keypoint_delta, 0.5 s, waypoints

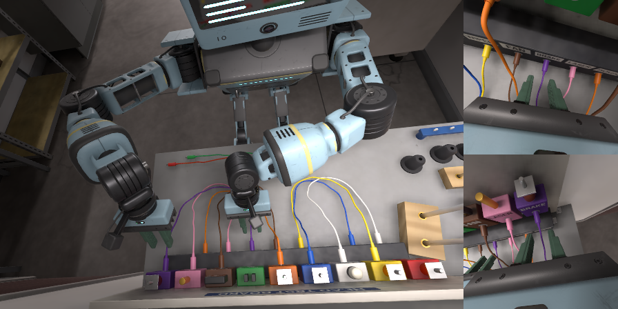R -245 545 23, 2 87 -50, -100 1 -3, 30. L -34 656 63, 5 87 -49, -100 2 -7, 30. Base. Camera 734, -13 91 40, 99 14 0

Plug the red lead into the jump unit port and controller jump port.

R504500586449500487456500526 L544419552550499494540499532 B500500500
